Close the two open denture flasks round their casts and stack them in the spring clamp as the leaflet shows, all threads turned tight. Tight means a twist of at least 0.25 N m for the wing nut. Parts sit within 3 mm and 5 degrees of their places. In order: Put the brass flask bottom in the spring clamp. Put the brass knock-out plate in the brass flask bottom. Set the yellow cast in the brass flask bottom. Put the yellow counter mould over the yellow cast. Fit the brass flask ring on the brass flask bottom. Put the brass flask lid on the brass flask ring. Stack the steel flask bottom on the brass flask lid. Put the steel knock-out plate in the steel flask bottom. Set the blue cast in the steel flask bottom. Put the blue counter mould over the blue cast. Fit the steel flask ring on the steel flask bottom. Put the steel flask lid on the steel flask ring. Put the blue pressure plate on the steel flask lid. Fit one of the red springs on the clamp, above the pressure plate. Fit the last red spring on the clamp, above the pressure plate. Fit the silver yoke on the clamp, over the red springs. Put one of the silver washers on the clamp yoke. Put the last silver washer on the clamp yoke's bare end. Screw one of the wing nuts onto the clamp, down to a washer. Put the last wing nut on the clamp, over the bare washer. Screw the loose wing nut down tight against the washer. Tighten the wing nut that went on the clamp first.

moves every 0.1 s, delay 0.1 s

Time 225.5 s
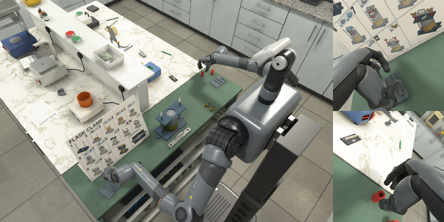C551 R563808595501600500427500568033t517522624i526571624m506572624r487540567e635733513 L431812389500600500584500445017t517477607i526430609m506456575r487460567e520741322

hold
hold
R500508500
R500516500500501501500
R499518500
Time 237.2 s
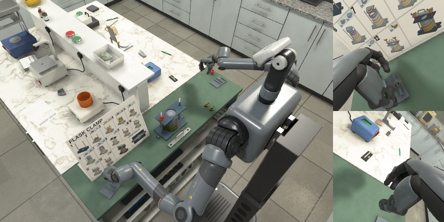C551 R565791572500600499433500574033t516522623i526571624m506572624r487540566e658725510 L431812389500600500584500445017t517477607i526430609m506456575r487460567e520740322

R527526540
R527525540501502500500
R526525539
R525524536500501499500
R520519530
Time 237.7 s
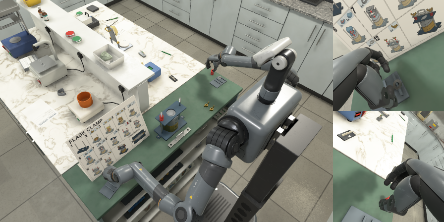C551 R579805594500600500434501575033t516522623i526571624m506572624r487540566e651727512 L431812389500600500584500445017t517477607i526430609m506456575r487460567e520740322

R514514522501501500500
R508508511
hold
hold
hold
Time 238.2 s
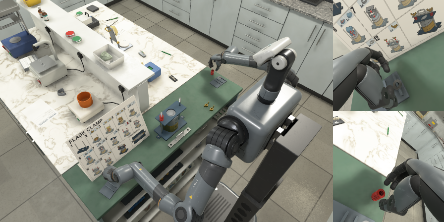C551 R583809599500600501435500576033t516522623i526571624m506572624r487540566e647729513 L431812389500600500584500445017t517477607i526430609m506456575r487460567e520740322

R497508501499500500500
R495516501
R496519501
R499516501
R500509500
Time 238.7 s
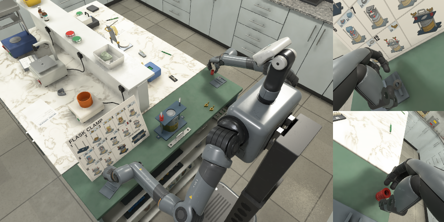C551 R581816600500600500435501576033t516522623i526571624m506572624r487540566e641732512 L431813389500600500584500445017t517477607i526430609m506456575r487460567e520740322

hold
hold
Rt500503500i500499500m500498500
Rt500508500i499493500m500493500
Rt500512500i499489500m500489500
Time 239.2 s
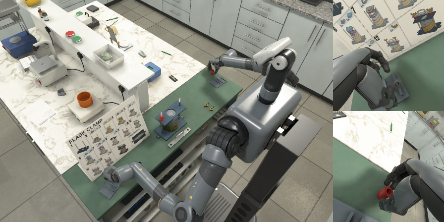C551 R582817600500600500435500576028t516525623i526569624m506570624r487540566e641732512 L431812389500600500584500445017t517477607i526430609m506456575r487460567e520740322

Rt500511500i499489500m500489500
Rt501502500i500499500m500499500
Rt501505498i500499499m500501499r500500499
Rt502510496i500497498m500500498r500500497
Rt501511496i500495498m500497498
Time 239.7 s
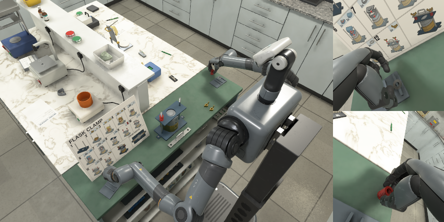C551 R582817600500600500435500576016t517531623i525565625m506564624r487540565e641732512 L431812389500600500584500445017t517477607i526430609m506456575r487460567e520740322

R500500500t501511497i499492498m500495499r500500497
Rt501509498r500500497
hold
Rr500500497
Rt501511497r500500497
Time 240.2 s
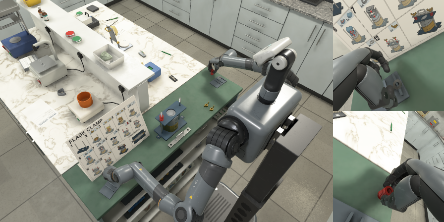C551 R582817600500600500435500576015t516531623i525564625m506562624r487540561e641732512 L431812389500600500584500445017t517477607i526430609m506456575r487460567e520740322

R500498500
R499487499
R497475495t502511497r500501498
R491472483500499500500
R483475470
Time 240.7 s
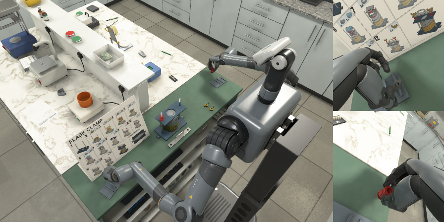C551 R580809597501600500435500576015t516532623i525564625m506562624r487541557e648729512 L431812389500600500584500445017t517477607i526430609m506456575r487460567e520740322

R478478462500499500500r500501499e523492495
R475479459500498500500
R475480458
R475480458
R476480458500499500500
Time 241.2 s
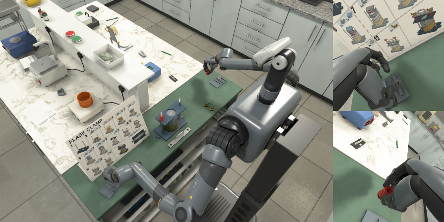C551 R567797575501600500433500574015t516532623i525564625m506562624r487542556e657727509 L431813389500600500584500445017t517477607i526430609m506456575r487460567e520740322

R475480458500498500500
R475481458
R475481458
R475481458499499500500
R475480458499498500500
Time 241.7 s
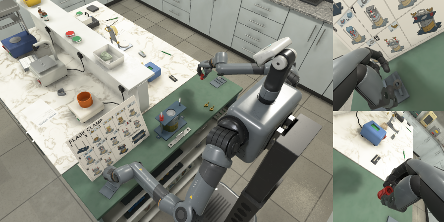C551 R554786552500600500432500573015t516532623i525564625m506562624r487542556e658729508 L431812389500600500584500445017t517477607i526430609m506456575r487460567e520740322

R475480458500498500500e490504503
R476480459
R476480458500499500500
R475480458499498500500
R475480458
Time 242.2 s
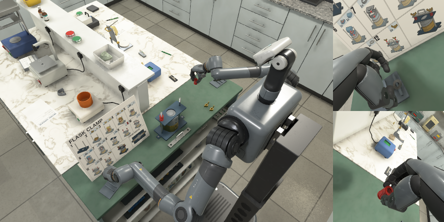C551 R541775530500600501430499571015t516532623i525564625m506562624r487542556e650734509 L431812389500600500584500445017t517477607i526430609m506456575r487460567e520740322

R475480459
R475480458500499500500
R475480458500498500500e466507503
R476480458e463505502
R476480459500499500500e461505500
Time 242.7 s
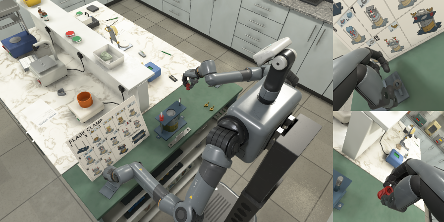C551 R528764507500600501428499570015t516532623i525564625m506562624r487542556e632738510 L431812389500600500584500445017t517477607i526430609m506456575r487460567e520740322

R476482459500498500500
R477486462
R483497473
R491507484
R497508494
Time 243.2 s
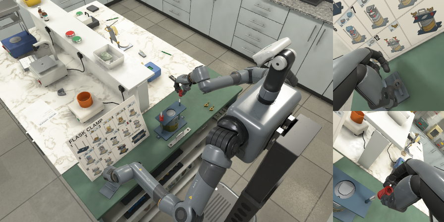C551 R518760490500600501427499568015t517532623i525564625m506562624r487542556e616741507 L431813389500600500584500445017t517477607i526430609m506456575r487460567e520741322

R500503499
hold
hold
hold
R500502500499500501500
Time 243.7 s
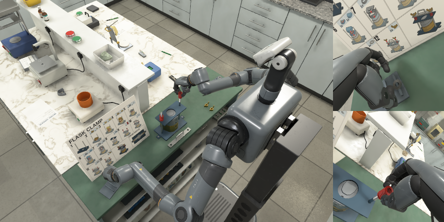C551 R518761490500600501427499568015t517532623i525564625m506562624r487542556e616741507 L431812389500600500584500445017t517477607i526430609m506456575r487460567e520740322

R501505500
R502506501
R501506501500500501500
R500505500
R500505499
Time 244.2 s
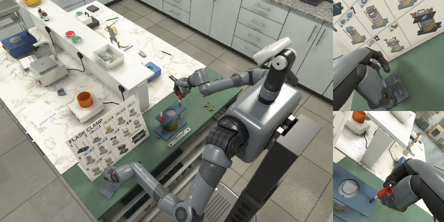C551 R518764490498600500427499568015t517532623i525564625m506562624r487542556e618742506 L431812389500600500584500445017t517477607i526430609m506456575r487460567e520740322

R500504499
R500502500
hold
hold
Rt501510497r500501500
R500503500
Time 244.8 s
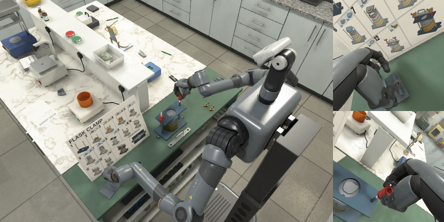C551 R518765490498600500427499568015t516532623i525564625m506562624r486542556e619743506 L431812389500600500584500445017t517477607i526430609m506456575r487460567e520740322

R500511500
R500519500
R500522500
R501522500e505502499
R500519500
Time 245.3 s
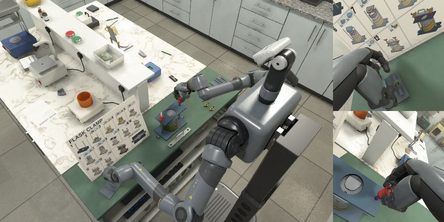C551 R518774490499600500427499568015t516532623i525564625m506562624r486543556e621744505 L431812389500600500584500445017t517477607i526430609m506456575r487460567e520741322

R500517500
R500513500
R501508500
R501504500
hold
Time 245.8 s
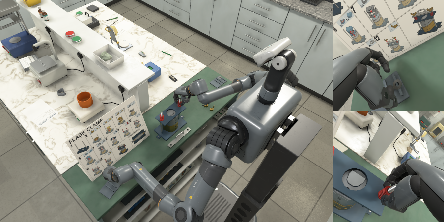C551 R518780490498600500427498568015t516532623i525564625m506562624r486543556e622745504 L431812389500600500584500445017t517477607i526430609m506456575r487460567e520741322

hold
Rt501508498
R500503500t500503499i500497499m500499499
Rt500499500i500501500m500501500
Rt500499500
Rt500499500i500502500m500502500
R500498499t500498500i500502500m500503500
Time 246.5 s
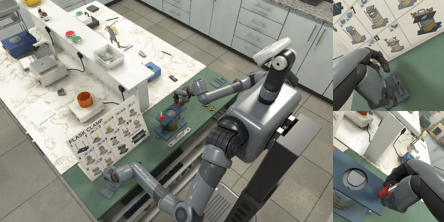C551 R518780490498600500427499568018t516530623i525565625m506563624r486543556e622746504 L431812389500600500584500445017t517477607i526430609m506456575r487460567e520741322

R501487499t500495500i500505500m500505500
R501474500t501499500i500501500m500501500r500499503
R503465498t501499500i500499500m500500501r500499505
R507463493m500499501r500499505
R517476481502500501500m500500501r500499505e503497502
